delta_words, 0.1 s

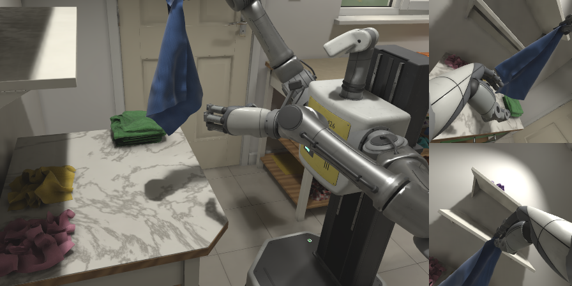R -79 125 923, -67 71 -23, -67 -71 -23, 0, tips 18 45 133, 25 60 136, 6 62 136, -11 55 132. L 47 380 862, -31 25 92, 95 0 32, 59, tips 13 -14 134, 25 -88 135, 7 -89 135, -12 -89 131. Base. Camera 1457, 2 49 87, 100 -5 0

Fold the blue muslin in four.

R left 14 near 6 tipaway 0t501516494i498489496m500493497r500500500 L right 0t500500500i500500500m500500500r500501500 B487498500
